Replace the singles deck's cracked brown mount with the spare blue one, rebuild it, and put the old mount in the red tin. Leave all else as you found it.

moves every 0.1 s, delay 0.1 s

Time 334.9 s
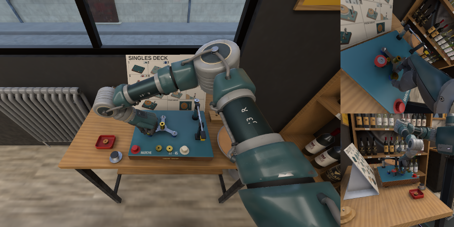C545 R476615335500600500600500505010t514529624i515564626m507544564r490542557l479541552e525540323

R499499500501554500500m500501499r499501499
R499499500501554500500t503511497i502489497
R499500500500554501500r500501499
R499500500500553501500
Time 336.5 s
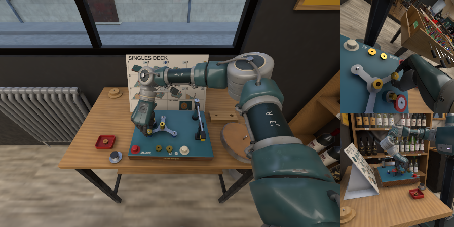C545 R475614335500600500468500405010t515529624i515564626m507545562r490543556l478541551e548545324

R500500499500482500500t500499500i500501500
R500500499500465500500t500498500
R499500499500453500500t500498500i500501500
R498499498500449500500t500497500i500502500
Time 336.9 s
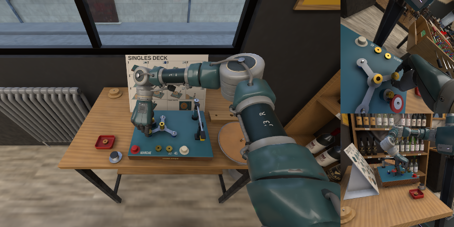C545 R475615335500600500504500400013t515528625i515567626m507545562r490543556l478541551e538547325

R499499498500448500500t500496500i500504499m500499504r500499502l500499502e464495498
R499498498500448499500i500503499m500498507r500498506l501498505
R500498498501448499500m499499509r500499505l500499504
R500499499501448500500r500499503
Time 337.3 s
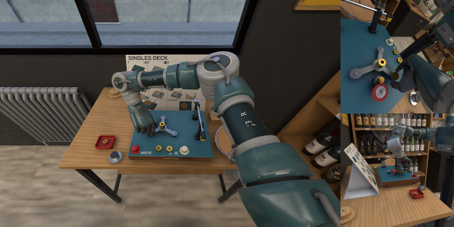C545 R475615335500600500572500430018t515524625i515570625m507543568r490541560l478540554e526544323

R500499499500448500500m500501504r500500502l500500502
R499499499500449499500m500500502r500500502
R499499498500449499500m500500502r500500502
R500500498500448499500r500500502l501500502e506482497
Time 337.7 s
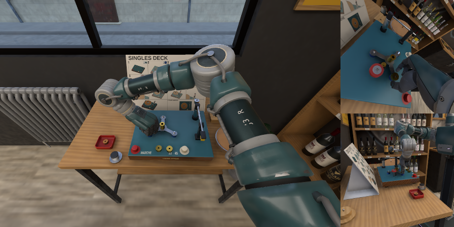C545 R476615335500600500600500499018t515524625i515571625m506543573r490541563l478540557e525539322

R500500499500448500500r500500502
R500499499500449500500r500500502
R500499499500449500500l500500501
R500499499500449500500r500499501
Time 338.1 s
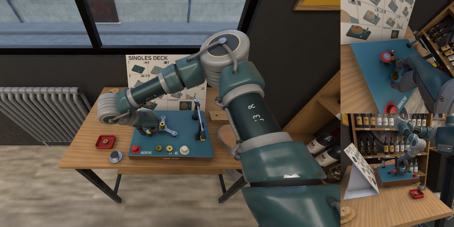C545 R476615335500600500572500569018t515523625i515571625m506543574r490541565l479540558e534532322

R500500499500449500500l500499501
R499500499500448500500
R499500499499448500500
R499499499499449500500e547497491
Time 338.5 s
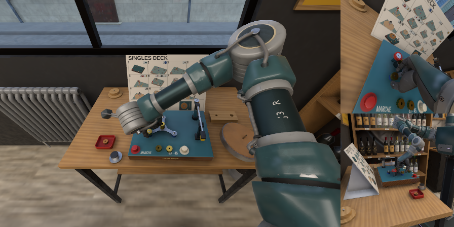C545 R476615335500600500504500600018t515523625i515571625m506543574r490540566l478539560e551529320

R500499499500459500500
R500499500501478501500
hold
hold
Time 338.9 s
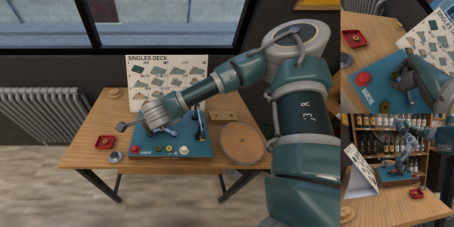C545 R475614335500600501457500590018t515523625i515571625m506543574r490540566l478539560e560528318

R499500499
hold
hold
Rt500504500i500498500
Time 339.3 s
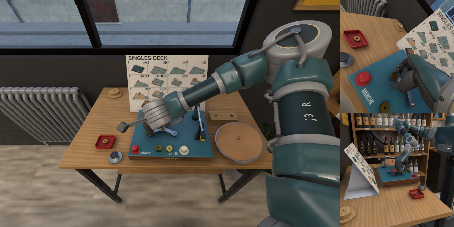C545 R476615335500600500457500590018t515523625i515571625m506543574r490540566l478539560e561529318

Rt500505500i500496500
Rt500505500
Rt500504500i500496500
Rt500500499i500496500
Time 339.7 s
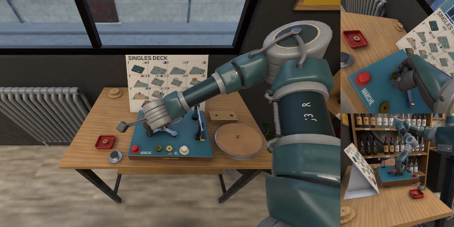C545 R476615335500600500458500591013t515528625i515568625m506543574r490540566l478539560e561529318

Rt500500499i500496500
Rt500505499i500497499
Rt501512498i501492498m500500497r500500497l501501498
Rt501514497i501491497
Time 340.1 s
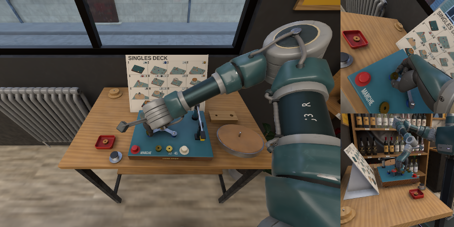C545 R476615335500600500458500591011t515528624i515565625m506543574r490540566l478539560e561529318

Ri502490497m500500497r500500497l501501497
R499499499500505500500t501513497i502489497m500500497r500500497
R499499499500524500500m500500497l500500498
R499500499500543500500t501514496i501489497m500500497r500500497l500500498e460498508
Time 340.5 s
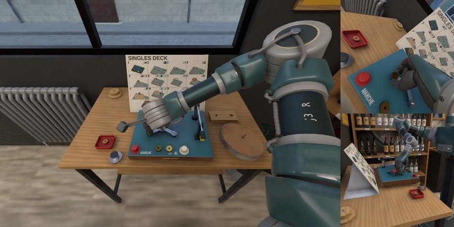C545 R476615335500600500464500593009t515530624i516565625m506543569r490540562l479540556e557529319

R498500499500551499500t502515496i501488497m500500497l500500498
R499499500501553499500m500500497r500501497l500501498
R500499500501554499500m500500497l500501498
R500499499501554499500t505515496r500501498l500501498
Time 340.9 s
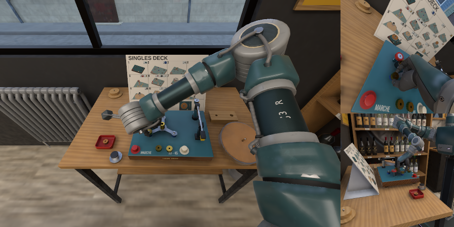C545 R476615335499600500536500593009t513530624i515564625m506543566r490541559l478541554e538531322

R500499499501554500500m500501498r500501498l500501498
R499499499500553500500e474515502
R499499499500553500500t504514496i502489497m500501499r500501499
R499500500500554499500
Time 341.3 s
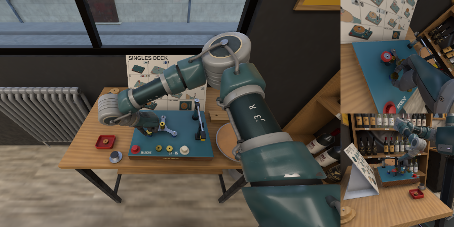C545 R476615335499600500591501541009t514530624i515564625m506544563r490542556l478542551e527537322

R499500500500554499500t503513496i501490497r499502499
R500500500501554500500t504512497e495515502
R500500499501553500500
R500500499500553500500t504514496i502488496
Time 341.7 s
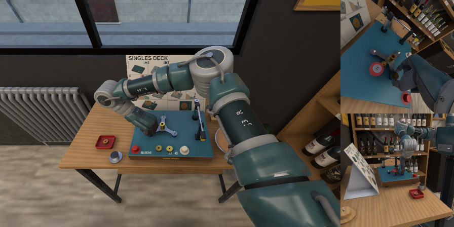C545 R475615335500600501593500464009t514530624i515565625m507545563r490543556l478542551e525543323

R500500500500554501500
R500500500501554501500e523506503
R500500500501554500500
R500500499500554500500
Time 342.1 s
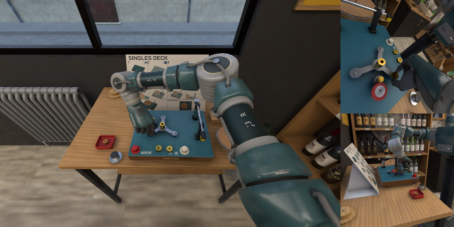C545 R475615335500600501541501409009t515530624i515565625m507545563r490543556l478542551e534546324

R500500499500554501500
R501500499500549501500
R500500499500530501500
hold
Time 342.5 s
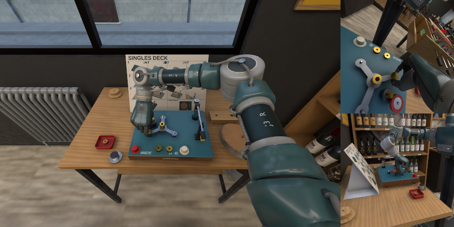C545 R475614335501600500471500404009t515530624i515565625m507545563r490543556l478542551e548547324

hold
hold
hold
R500500498500496500500t502509498i501493498
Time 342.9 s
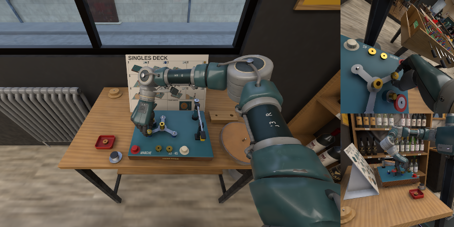C545 R475614335500600500467500405009t515530624i515565625m507545563r490543556l478542551e549547324

R500500498500488500500t500501500i500499500
R500500498500472500500t500499500i500501500
R500500498500457500500t500499500i500501500e463500502
R499500499500449500500t500499500i500502500
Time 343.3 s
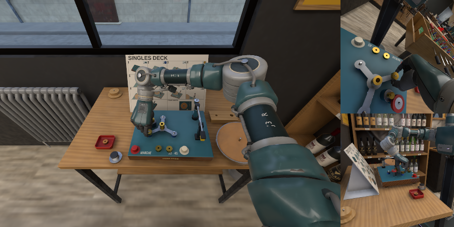C545 R475615335500600500496500400012t515528625i515566625m507545563r490543556l478542551e540547325

R498499499500448499500t500498500i500503500
R499499498500448499500t500497500
R500498499500448499500i500501500
R501498499500448499500t500497500m500499505r500498504l501498502
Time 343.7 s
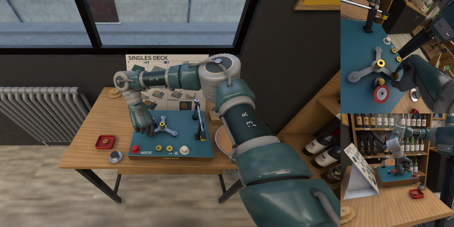C545 R475615335499600500566500425016t515526625i515569625m507545563r490543556l478542551e527546324

R500499499500448500500m500498507r500499503l500499503e487488497
R499499499500448500500m500499507r500498507l501498506
R500499499501448500500i500501500m500500503r500500504
R500499499500449500500m500500502r500500503l500500503
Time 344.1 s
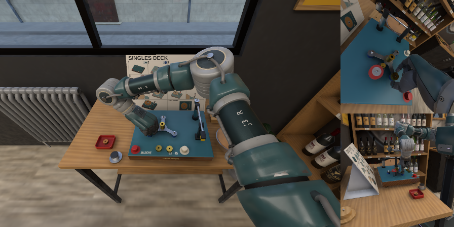C545 R476615335500600500600500492017t515523625i515569625m507543570r490541561l478540556e526540323

R500499499500449499500m500500502r500500502l500500502
R500500499500449499500m500500502r500500502
R499499499500448500500m500500502e523484498
R500499499500448500500m500500502r500500501l501500501
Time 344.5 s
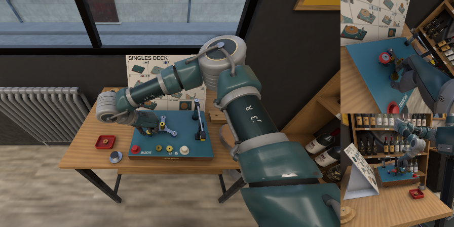C545 R476615335500600500577500563018t515523625i515570625m507543572r490541564l478539559e533534322

R500499499500449500500m500501502r500499501
R500500499499449500500
R499500499499449500500r500499501e544493494
R499500499500449500500
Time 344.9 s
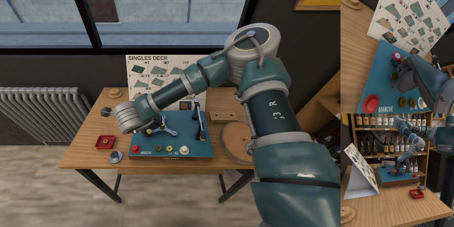C545 R476615335500600499512500599018t515523625i515570625m507543574r490541565l479539559e549529320

R499499499500452501500
R500500499500469501500
hold
hold
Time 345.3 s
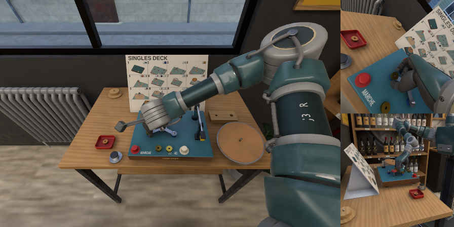C545 R475615335500600500457500590018t515523625i515570625m507544574r490540566l479539559e560530318

hold
hold
hold
Rt500502499
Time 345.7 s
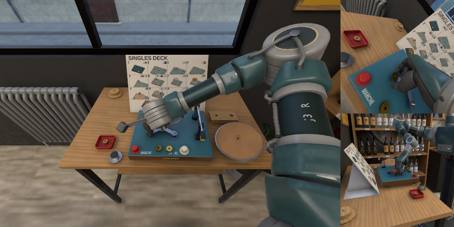C545 R475615335500600500457500591018t515523625i515570625m507544574r490540566l479539559e561530318

Rt500506499i500496500
Rt500505500
Ri500496500
Rt500498500i500496500
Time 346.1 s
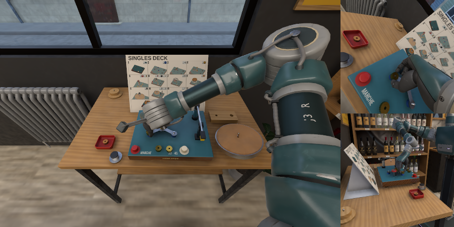C545 R475615335500600500458500591013t515528624i515567625m507544574r490540566l479539559e561530318

Rt500501500i499500500
Rt501509498i501493498m500500499r500500499l500500499
Rt501517496i502486496m500500497r500500497l500500497
Rt502518495i503485495
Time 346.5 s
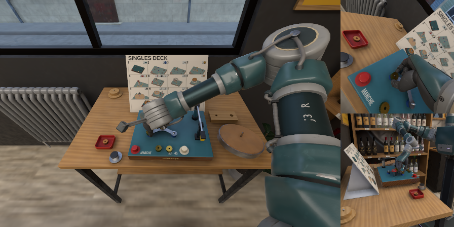C545 R475615335500600500458500591010t515529624i515565625m507544574r490540565l479539559e561530318

R499499499500516500500i503485495m500500497r500500497l501501497e486498503
R499499499500537500500t502517495i503484495m500500497r500500497l501501498
R498499499501550500500t502519494i502483495m500500497l501501498
R498499499501554499500m500500497r500500497l500500498e450503508
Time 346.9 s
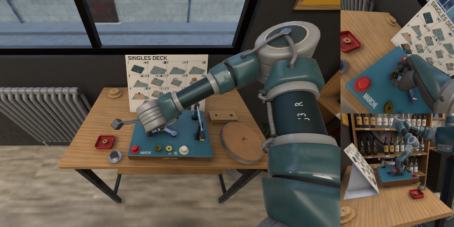C545 R476615335499600500491500600009t514530624i517564625m507544570r490540561l479540555e550530320

R499499499501554499500t505520493m500500497l500500498
R499499499501554500500m500500497r500501497l500500498
R499499499500555500500
R499499500500555499500t506520494i502483494m500500497r500501498l500501498
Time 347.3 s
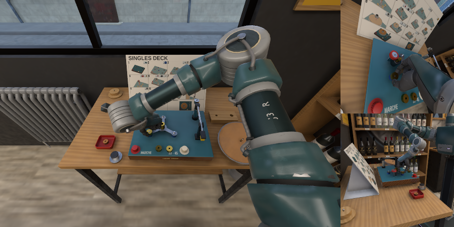C545 R476615335499600500564500577009t513530624i516564625m507544566r490541558l479540553e533534323

R499499500500554499500e475515501
R499499500501554500500
R499499500501555500500m500501499r500502499
R499499500500555500500
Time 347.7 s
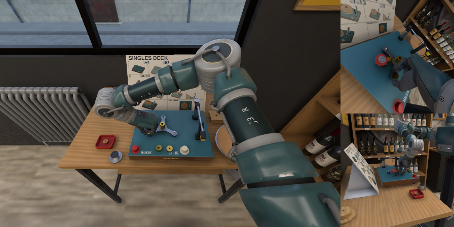C545 R476615335500600500600500508009t514530624i515564625m507544563r490541557l478541551e525541323

R499499500500555500500
R499499500501554500500
R500499500500539500500t506518494i503483494
R500499500500517500500
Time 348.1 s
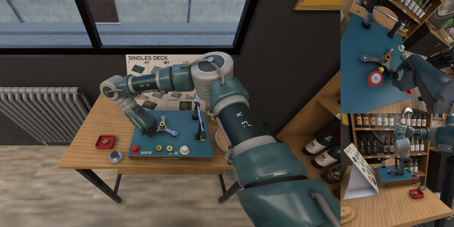C545 R475615335500600500577500436009t513530624i515564625m507545563r490543556l478541551e527547324

R500499499500504500500
Rt507519494
hold
R500499500500503500500
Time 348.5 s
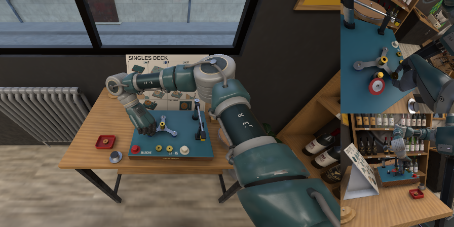C545 R475615335500600500572500431009t514530624i516564625m507545563r490543556l478541551e528547324

R500500500501519500500e505501501
R500500500501537500500
R500499500500537500500
R500500500500527500500
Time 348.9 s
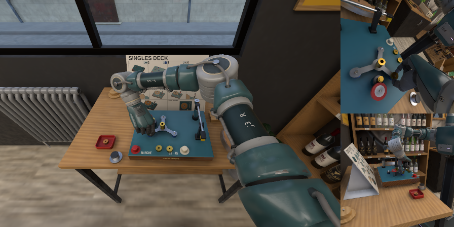C545 R475615335500600500545500411009t514530624i516564625m507545563r490543556l478541551e532548325

R499500499500520501500
R499499499500518501500t508519494
R499500499500517500500
R499500499500496500500
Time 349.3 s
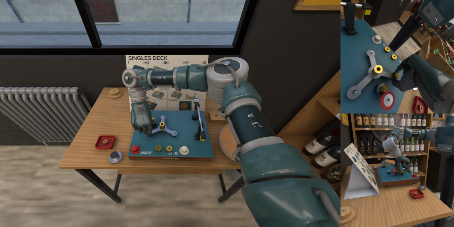C545 R475615335500600500517500401009t514530624i516564625m507545563r490543556l478541551e538549325

hold
hold
hold
hold
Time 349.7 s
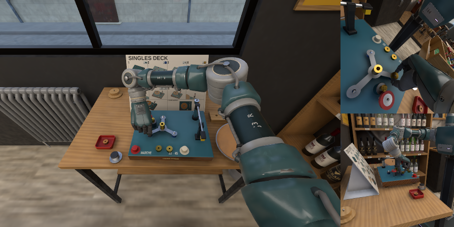C545 R475615335500600500524500403009t517530624i516564625m507545563r490543556l478541551e536549325

hold
hold
hold
hold
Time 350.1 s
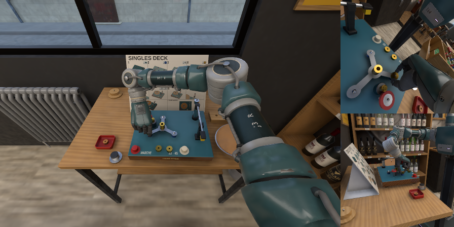C545 R475615335500600500524500403009t517530624i516564625m507545563r490543556l478541551e536549325

hold
hold
hold
hold
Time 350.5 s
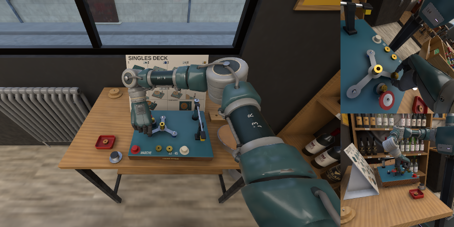C545 R475615335500600500524500403009t517530624i516564625m507545563r490543556l478541551e536549325

Rt502510498i501491498
Rt501500500i500499500
Rt500499500i500501500
Rt501499500i500501500
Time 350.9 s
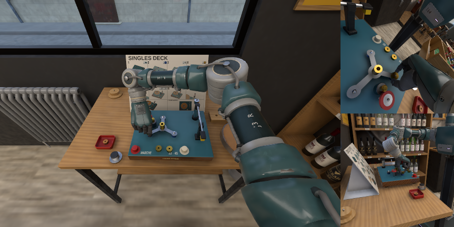C545 R475615335500600500524500403011t516529625i516565625m507545563r490543556l478541551e536549325

Rt501498500i500502500
Rt500497500i500502500
Rt500490500i500509500m500499504r500499504l500500502
Rt499491500m500498507l500499503
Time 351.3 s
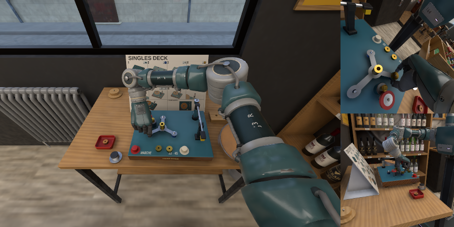C545 R475615335500600500524500403015t516526625i516568625m507545563r490543556l478541551e536549325

Ri500505500m499498507r500497504l501498506
Rt499498500i499501500m499500506r500499505
Rm500501504r500499505l500500503
Rm500501503r500500504l500500502
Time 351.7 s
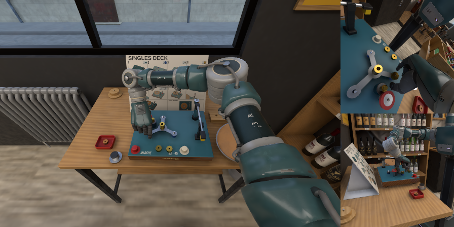C545 R475615335500600500524500403026t516518625i515575625m506543572r490540562l479539557e536549325

R500499499l500500502
Rm500500501
R500496498r500500501
R499493498
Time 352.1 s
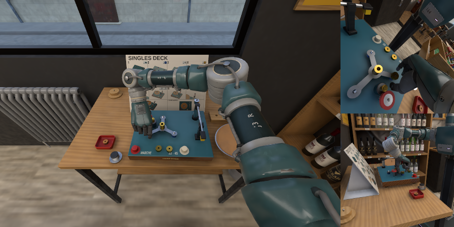C545 R475615335500600500524500403026t515518625i515575625m506543574r490540565l479539559e536548325

R499489499500497500500
R499485499500492500500
R500483498500483500500
R501484495500472500500e485484497
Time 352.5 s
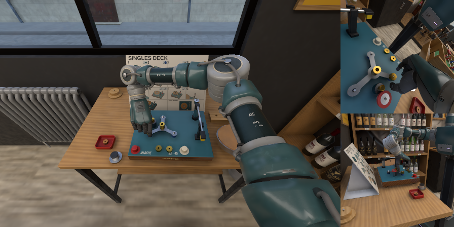C545 R475610335500600500532500405026t515518625i515575625m506543574r490540566l479539559e534545324

R503488492500465500500e483479496
R506493489500462499500e489482496
R508499486500460499500e495488497
R508503486500460500500e497488497
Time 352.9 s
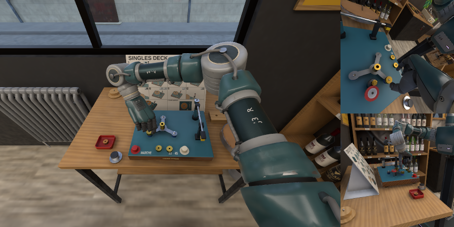C545 R478606332500600500575500434026t515518625i515575625m506543574r490540566l479539559e530538323

R508505487500460500500e497482495
R507504488500460500500e498482495
R506504488500460499500
R506505489500460499500
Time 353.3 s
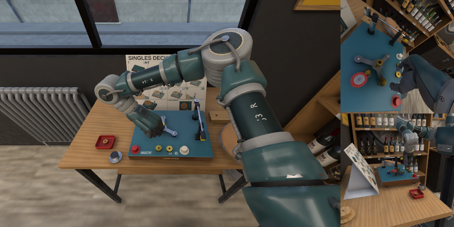C545 R481608327500600500599500487026t515518625i515575625m506543574r490540566l479539559e530531321

R506505489500460500500e505483495
R506504489500461500500e505479493
R506504489500461500500e510484495
R506505489499460500500
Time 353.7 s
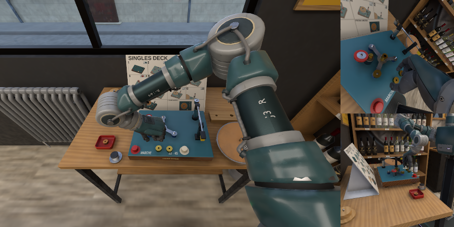C545 R484610323500600500589500545026t515518625i515575625m506543574r490540566l479539559e533524319

R506505489499462500500e520500500
R505504490500466500500e521503501
R503505492500472500500
R502506493500479500500
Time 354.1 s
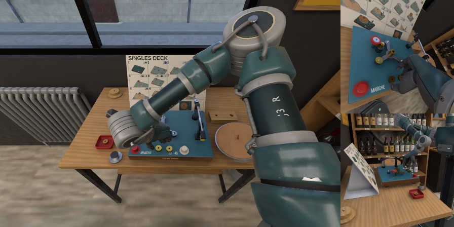C545 R486612319500600500553500585026t515518625i515575625m506543574r490540566l479539559e541524319

R501506495500488500500
R500503498500495500500
hold
hold
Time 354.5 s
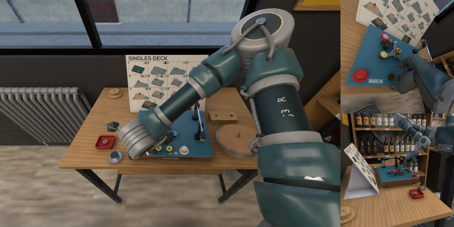C545 R487615318500600499539500592026t515518625i515575625m506543574r490540566l479539559e543525319

hold
hold
hold
hold
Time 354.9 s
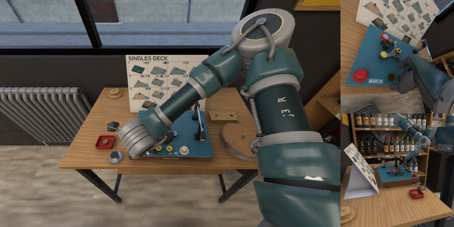C545 R487615318500600499539501592026t515518625i515575625m506543574r490540566l479539559e543525319

hold
hold
hold
hold
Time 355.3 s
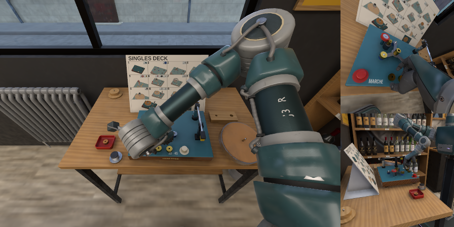C545 R487614318500600499539501592026t515518625i515575625m506543574r490540566l479539559e543525319

R499505498t499504500i500497500
R499511498t499506500i500495500
R499512498t500506500i500495500
R499509499t500505500i500495500
